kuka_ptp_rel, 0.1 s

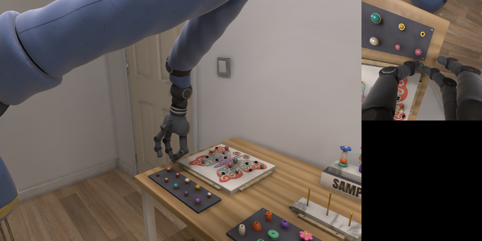R joints -51 128 33 120 -49 14 73, 635 -344 61, -2 18 -98, 22 96 17, 21, tips 0 -15 177, 15 46 178, -15 11 178. Torso joints 630. Camera -161 -796 512, 84 43 -32, 44 -89 -4

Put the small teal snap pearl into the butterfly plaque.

PTP_REL {A1 0.10, A2 -1.70, A3 0.16, A4 0.22, A5 0.81, A6 0.24, A7 2.00}
GRIP(18.5)
